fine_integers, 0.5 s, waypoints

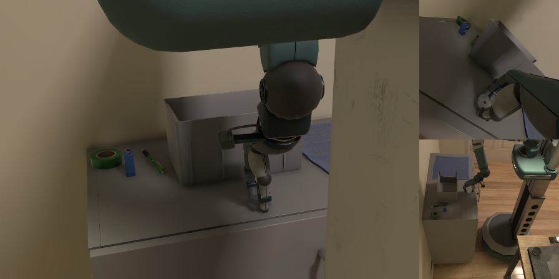R 442 -25 16, 0 0 -100, 99 -10 0, 30, tips 15 22 125, 21 68 126, 4 65 126. Camera -214 204 382, 91 -21 -36, -24 -97 -5
44194,-2505,1557,23302,21034,-3,2985,1485,2178,12542,2100,6794,12646,406,6533,12626

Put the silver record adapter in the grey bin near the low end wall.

44053,-2542,2674,23304,21057,-77,1523,1586,3074,12227,2108,6343,12397,407,6492,12408
